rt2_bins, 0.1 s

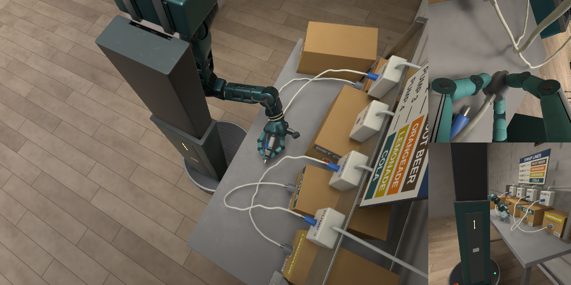R -39 -323 67, -83 -14 -54, -41 81 42, 27, tips 0 -22 151, 17 10 152, -20 12 150. Base. Camera -337 -364 1028, 23 26 -94, 50 -86 -11

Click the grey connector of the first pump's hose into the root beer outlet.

0 130 128 134 128 128 130 234 128 128 128 128 128 128 128 128 128 128 128 128
